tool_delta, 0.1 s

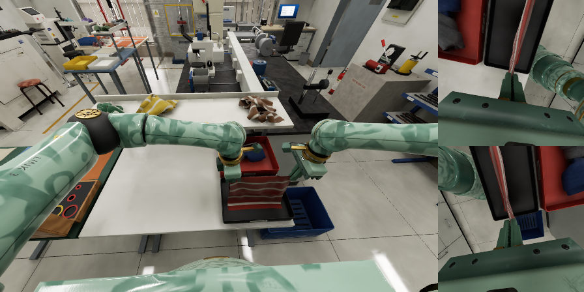R 272 470 275, -11 99 -1, -4 1 100, 2. L 49 471 267, 11 99 0, 5 -1 -100, 2. Base. Head -3 48. Camera 688, 0 74 67, 100 0 0

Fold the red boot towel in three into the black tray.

R499517513500500500498 L498483513500500500498 B500500500 E499500
